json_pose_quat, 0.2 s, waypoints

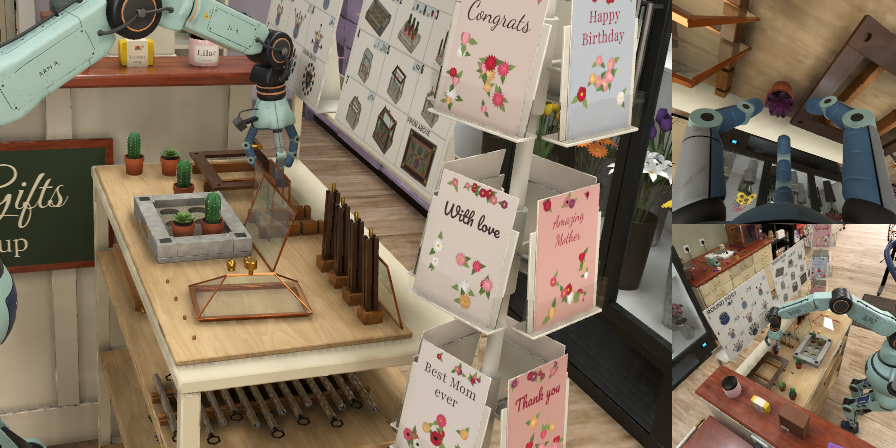R 608 243 946, 11 0 -99, 7 100 1, 56, tips 0 -36 147, 31 18 147, -31 18 147. Base. Camera 3 -1604 1617, 35 86 -38, 93 -35 7
{"arm": {"position": [0.608, 0.243, 0.946], "rotation": [0.054, 0.036, 0.998, 0.004], "gripper": 0.056, "thumb": [0.000, -0.036, 0.147], "index": [0.031, 0.018, 0.147], "middle": [-0.031, 0.018, 0.147]}, "base": [0.000, 0.000, 0.000]}

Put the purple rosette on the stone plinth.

{"arm": {"position": [0.608, 0.242, 0.943], "thumb": [0.000, -0.036, 0.146]}}
